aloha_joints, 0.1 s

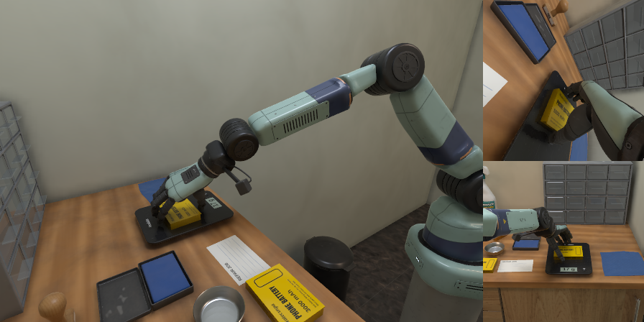R joints -8 43 17 70 -32 24 -13, 743 211 36, 34 -30 -89, 72 69 5, 91, tips 14 -6 124, 22 100 125, 4 100 125, -12 98 122, -27 98 106. Camera 474 701 368, 21 -91 -35, -98 -22 -1
[-0.136, 0.752, 0.295, 1.215, -0.555, 0.418, -0.224, 0.95, 0.014, -0.006, 0.124, 0.022, 0.100, 0.125, 0.004, 0.100, 0.125, -0.012, 0.098, 0.122, -0.027, 0.098, 0.106]

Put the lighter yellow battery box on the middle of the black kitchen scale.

[-0.136, 0.751, 0.295, 1.215, -0.555, 0.418, -0.224, 0.95, 0.015, -0.006, 0.124, 0.021, 0.099, 0.125, 0.004, 0.099, 0.125, -0.012, 0.099, 0.122, -0.028, 0.100, 0.105]
